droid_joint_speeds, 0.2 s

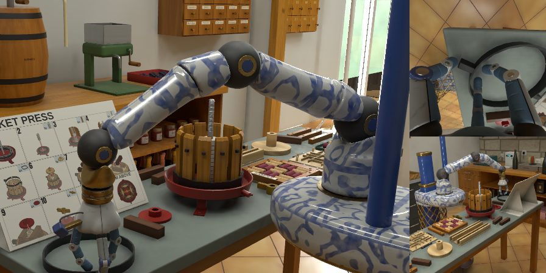R joints -57 62 6 63 -11 57 98, 374 511 27, 6 -4 -100, 85 -53 7, 41, tips 0 -49 146, 16 9 147, -16 9 147. Torso joints 520. Base. Camera -391 1217 572, 57 -78 -25, -80 -60 4

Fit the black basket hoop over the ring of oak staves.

[0.00, 0.04, -0.01, 0.00, 0.00, -0.04, 0.00, 0.77, 0.000, 0.013, 0.000, -0.011, -0.007, 0.000, 0.011, -0.011, 0.000, 0.000, 0.000, 0.000, 0.00]
